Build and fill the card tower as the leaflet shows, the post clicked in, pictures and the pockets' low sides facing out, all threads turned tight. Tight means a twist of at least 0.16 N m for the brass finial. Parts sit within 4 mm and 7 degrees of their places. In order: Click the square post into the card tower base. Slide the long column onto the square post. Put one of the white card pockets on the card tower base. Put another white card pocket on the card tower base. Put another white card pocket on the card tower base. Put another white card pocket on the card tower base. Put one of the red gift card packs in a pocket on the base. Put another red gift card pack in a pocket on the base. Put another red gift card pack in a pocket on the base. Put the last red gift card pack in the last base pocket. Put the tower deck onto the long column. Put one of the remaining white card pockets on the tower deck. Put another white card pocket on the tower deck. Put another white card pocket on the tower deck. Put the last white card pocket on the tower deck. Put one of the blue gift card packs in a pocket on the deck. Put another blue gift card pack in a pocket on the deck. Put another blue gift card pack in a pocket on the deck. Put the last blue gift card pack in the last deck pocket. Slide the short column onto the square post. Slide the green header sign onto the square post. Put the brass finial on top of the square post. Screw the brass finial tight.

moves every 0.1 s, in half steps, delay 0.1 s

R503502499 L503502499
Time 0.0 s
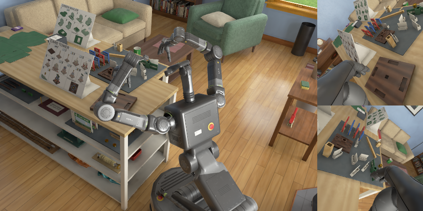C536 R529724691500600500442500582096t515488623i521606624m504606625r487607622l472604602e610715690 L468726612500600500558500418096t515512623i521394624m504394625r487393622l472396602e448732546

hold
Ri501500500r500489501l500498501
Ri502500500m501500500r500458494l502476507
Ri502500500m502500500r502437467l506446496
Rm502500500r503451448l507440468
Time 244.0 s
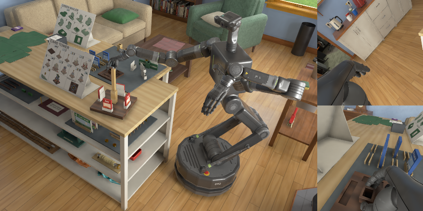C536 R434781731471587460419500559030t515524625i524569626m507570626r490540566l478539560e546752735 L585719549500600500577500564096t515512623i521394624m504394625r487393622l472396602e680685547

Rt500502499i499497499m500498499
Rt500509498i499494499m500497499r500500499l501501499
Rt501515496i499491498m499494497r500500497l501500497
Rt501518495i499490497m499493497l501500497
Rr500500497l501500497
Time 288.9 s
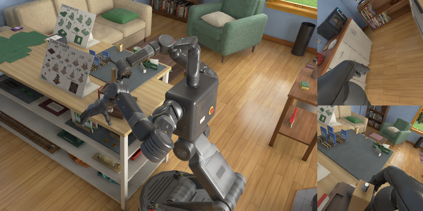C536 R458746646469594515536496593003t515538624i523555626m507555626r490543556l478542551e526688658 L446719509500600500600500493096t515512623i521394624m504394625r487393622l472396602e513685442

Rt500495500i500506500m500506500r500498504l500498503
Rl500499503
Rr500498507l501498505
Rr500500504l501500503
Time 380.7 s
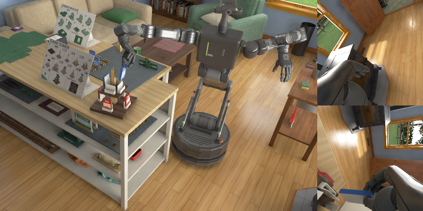C536 R468716638468574441591508460007t514535625i524556626m506558625r490543556l478542551e498700735 L704719640500600500486500599096t515512623i521394624m504394625r487393622l472396602e756686720

R500554500
R502528501
hold
R500502500
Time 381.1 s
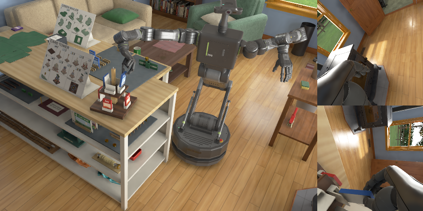C536 R468728638469574440592508461007t514535625i524557626m506558625r490543556l478542551e497706737 L704719640500600500486500599096t515512623i521394624m504394625r487393622l472396602e756686720

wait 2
R497504501498500499500
R495506502495502497500
R491510505491504496500
R491510505490504493500
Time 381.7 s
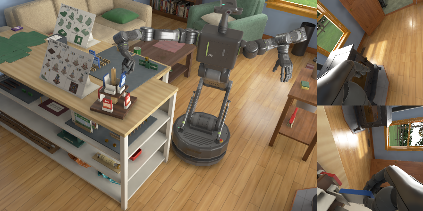C536 R467728638469573439592506461007t514535625i524557626m506558625r490543556l478542551e497707737 L705719640500600500486500599096t515512623i521394624m504394625r487393622l472396602e756686720

R494510504491502496500
R497512503
R497514501
R499516502
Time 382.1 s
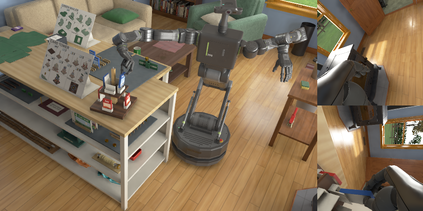C536 R466730638470571436591502459007t514535625i524557626m506558625r490543556l478542551e496709740 L704719640500600500486500599096t515512623i521394624m504394625r487393622l472396602e756686720

R500516500
R501512503501500498500
R502506505502500496500
R498504504503500495500
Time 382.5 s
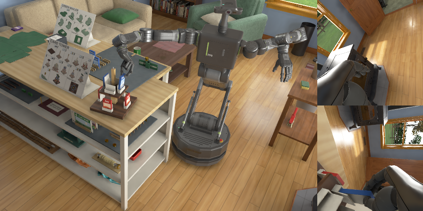C536 R466732639470571436591502459007t514535625i524557626m506558625r490543556l478542551e496711740 L704719640500600500486500599096t515512623i521394624m504394625r487393622l472396602e756686720

R494504499506500492500
R492506494508500488500
R494508493507500490500
R494510493504500491500
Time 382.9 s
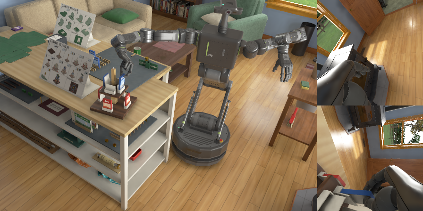C536 R465733639474574438591498459007t514535625i524557626m506558625r490543556l478542551e497710737 L704719640500600500486500599096t515512623i521394624m504394625r487393622l472396602e756686720

R495510496503500493500
R496512494503500495500
R497514497502500496500
R499514497
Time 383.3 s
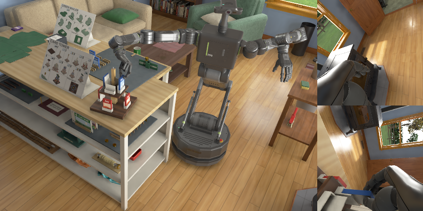C536 R464735638478577440591494459007t514535625i524557626m506558625r490543556l478542551e498710732 L704719640500600500486500599096t515512623i521394624m504394625r487393622l472396602e756686720

R497514501
R499510502
hold
hold
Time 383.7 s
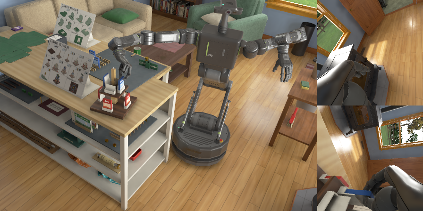C536 R464738638479578441591493459007t514535625i524557626m506558625r490543556l478542551e498711731 L704719640500600500486500599096t515512623i521394624m504394625r487393622l472396602e756686720

R500502500t503512497i498493498
Rt501505499i499497499m500498499
Rt500499500i500500499m500501500
Ri500501500
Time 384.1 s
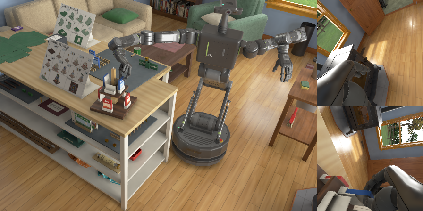C536 R464738638479578441591493459008t515535625i524557626m506558625r490543556l478542551e498711731 L704719640500600500486500599096t515512623i521394624m504394625r487393622l472396602e756686720

Rt500499500i500502500m500502500
Rt500498500i500502500m500502500
Rt500496500i500504500m500504500
Rt500495500i500506500m500505500r500498504l501498502
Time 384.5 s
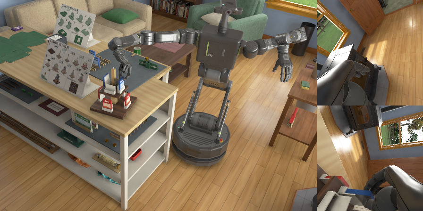C536 R464738638479578441591493459012t514533625i524559626m506561625r490543556l478542551e498711731 L704719640500600500486500599096t515512623i521394624m504394625r487393622l472396602e756686720

Rm500503500r500499503l500499503
Rt501499500r500498507l500498506
Rt501500499
Rr500500504l500500503
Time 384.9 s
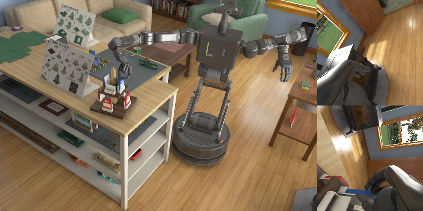C536 R464738638479578441591493459022t514528625i524565626m506565625r490541560l478540555e498711731 L704719640500600500486500599096t515512623i521394624m504394625r487393622l472396602e756686720

Rr500500502l501500502
R503492508r500500502
R507478519
R508456526l500500501e490476531
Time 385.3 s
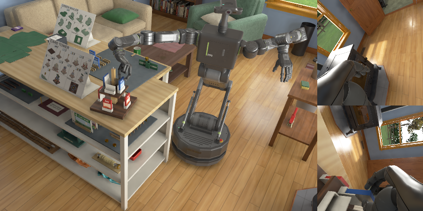C536 R464737638479578441591493459021t515529624i524565626m506565625r490541565l479539559e498711732 L704719640500600500486500599096t515512623i521394624m504394625r487393622l472396602e756686720

R509438524t500499500i500501499m500501500
R508436517t500498500m500502500
R505448509i500502500
R501472503
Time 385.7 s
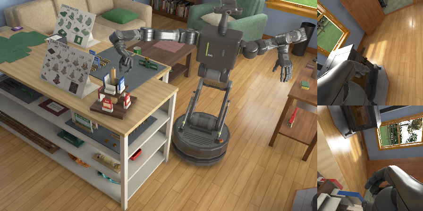C536 R465726642479577440591493459023t515528624i524565625m506566625r490541566l479539560e497706737 L704719640500600500486500599096t515512623i521394624m504394625r487393622l472396602e756686720

hold
hold
hold
B500500493
